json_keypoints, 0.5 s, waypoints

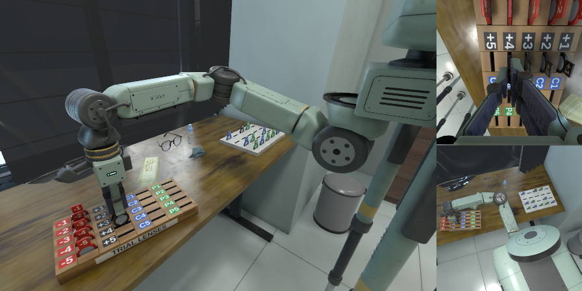R 642 339 92, -1 0 -100, 95 -32 -1, 3. Base. Camera 237 523 451, 49 -75 -44, -83 -55 2
{"arm": {"points": [642.9, 339.0, 212.0, 631.4, 342.5, 92.0, 652.9, 335.1, 91.9]}, "base": [0.0, 0.0, 0.000]}

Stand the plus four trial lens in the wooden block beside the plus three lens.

{"arm": {"points": [643.3, 338.5, 195.7, 626.3, 344.1, 75.8, 659.1, 332.9, 75.6]}}
